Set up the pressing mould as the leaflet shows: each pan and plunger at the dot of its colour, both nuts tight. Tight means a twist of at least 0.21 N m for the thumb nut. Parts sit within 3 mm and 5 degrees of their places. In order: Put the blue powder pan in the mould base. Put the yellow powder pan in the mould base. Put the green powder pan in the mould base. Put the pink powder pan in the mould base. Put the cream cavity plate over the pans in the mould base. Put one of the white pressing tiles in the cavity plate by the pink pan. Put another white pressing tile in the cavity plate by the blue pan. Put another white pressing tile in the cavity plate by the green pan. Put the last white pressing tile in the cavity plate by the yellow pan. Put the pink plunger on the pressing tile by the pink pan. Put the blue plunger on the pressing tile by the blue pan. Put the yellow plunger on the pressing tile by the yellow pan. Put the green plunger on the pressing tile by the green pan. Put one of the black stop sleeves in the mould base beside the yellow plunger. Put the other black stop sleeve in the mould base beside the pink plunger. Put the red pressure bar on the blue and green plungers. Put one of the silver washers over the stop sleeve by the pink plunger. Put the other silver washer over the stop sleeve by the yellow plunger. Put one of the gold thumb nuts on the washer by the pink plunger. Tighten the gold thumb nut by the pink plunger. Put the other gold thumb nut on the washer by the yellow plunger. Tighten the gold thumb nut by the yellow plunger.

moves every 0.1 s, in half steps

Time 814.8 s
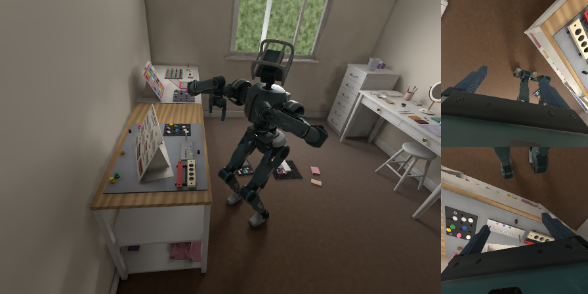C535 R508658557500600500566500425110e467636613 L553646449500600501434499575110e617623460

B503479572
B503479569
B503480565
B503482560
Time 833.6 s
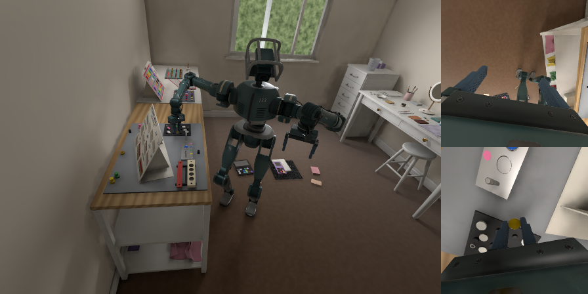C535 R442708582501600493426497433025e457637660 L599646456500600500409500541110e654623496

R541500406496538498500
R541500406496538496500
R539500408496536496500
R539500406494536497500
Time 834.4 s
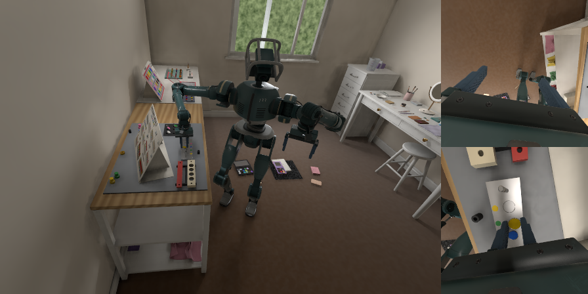C535 R459709544502599488402500479025e440645623 L599646456500600500409500541110e654623496

R523526448498522498500e494508440
R512526475498510498500
R503518494498504498500
hold
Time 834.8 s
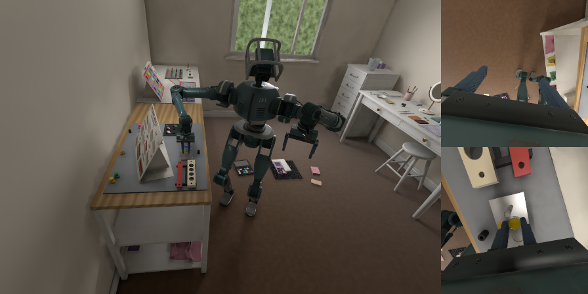C535 R462714536502599486401501490025e439646615 L599646456500600500409500541110e654623496

R500500500
hold
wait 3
R500500500498500500500
R500502500496500500500
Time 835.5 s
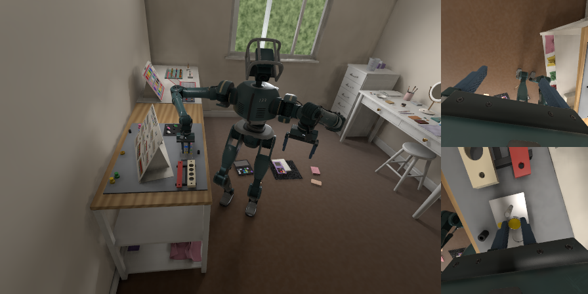C535 R462714536502599485401501490025e439646615 L599646456500600501409500541110e654623496

R500502500496500500500
R498502500496500500500
R498504498
R500504500498500500500
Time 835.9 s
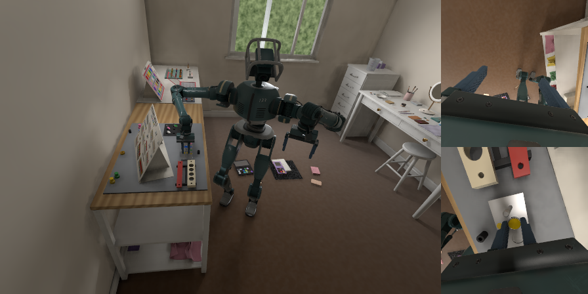C535 R462715536502598483401500490025e439646616 L599646456500600500409500541110e654623496

R502504500
R500506500
R500504500
hold
R500500502
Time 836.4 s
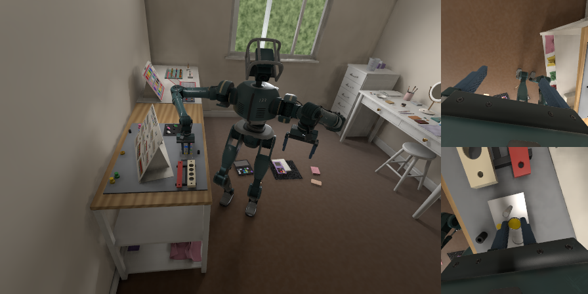C535 R462716536502598482401500490025e439647617 L599646456500600500409500541110e654623496

hold
R500500502
R500500500500500500514
R500500500500500500506
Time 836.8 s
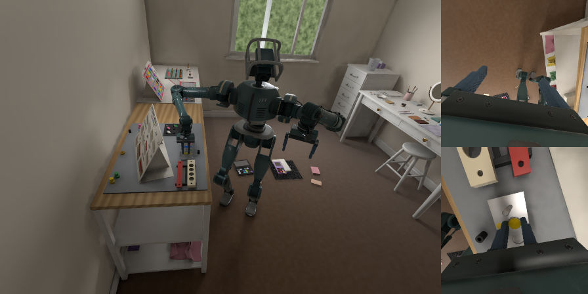C535 R462716536502598482401500490026e439647617 L599646456500600500409500541110e654623496

hold
hold
R500496500
R500482500
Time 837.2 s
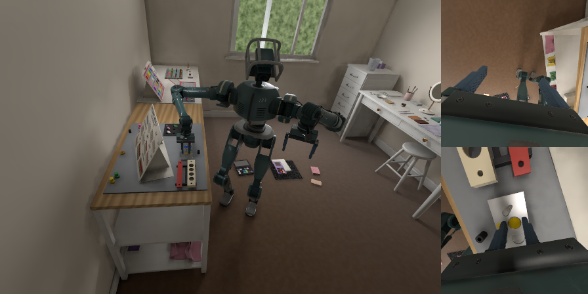C535 R462716536502598482401500490031e439647617 L599646456500600501409500541110e654623496

R496464504500498500500
R481454528500486504500
R463452552503472510503
R449470571506462516500
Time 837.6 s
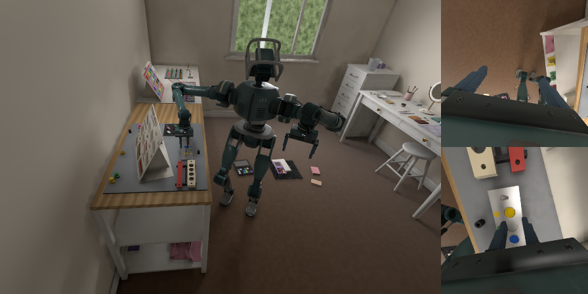C535 R458706542500599483402496479034e440644625 L599646456500600501409500541110e654623496

R440490584506456518500
R438500590508454515500
R441502594508452515500
R449500593510450517500
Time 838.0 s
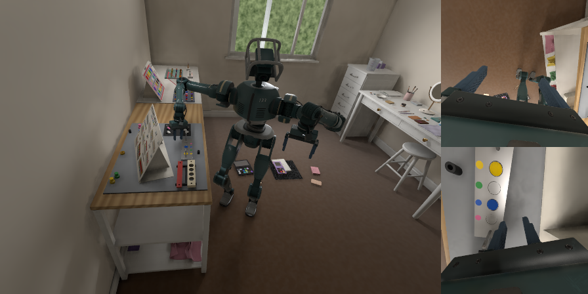C535 R444705562493599486416486447034e447640644 L599646456500600501409499541110e654623496

R455500599510450517500e548488584
R464500602512450517500e556488583
R472500605511450515500e564484578
R482500606513452515500e572478576
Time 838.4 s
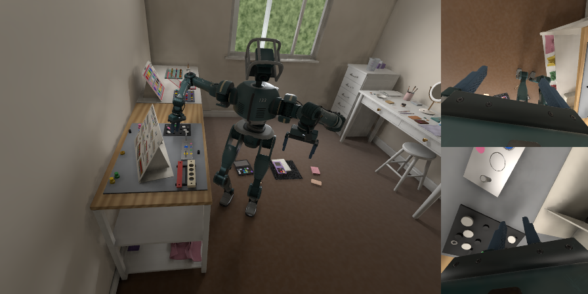C535 R436705585485598489445483418034e459637663 L599646456500600501409499541110e654623496

R490500605513452515500e579476571
R496500607515452515500e587474564
R502502606515454513500e592470557
R504510602515456513500e591470548
